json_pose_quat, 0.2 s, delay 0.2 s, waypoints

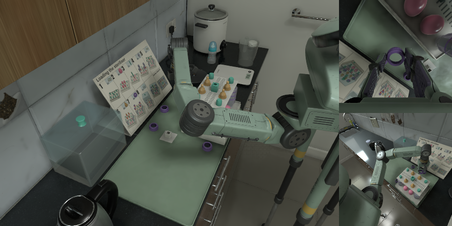R 675 -195 979, 0 -1 -100, -51 86 -1, 42. Base. Camera 461 786 1701, 20 -75 -64, -97 -24 -2
{"arm": {"position": [0.675, -0.195, 0.979], "rotation": [0.001, -0.267, 0.964, -0.003], "gripper": 0.042}, "base": [0.000, 0.000, 0.000]}

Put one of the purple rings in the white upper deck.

{"arm": {"position": [0.621, -0.142, 1.098], "rotation": [0.003, -0.350, 0.937, -0.001], "gripper": 0.036}}
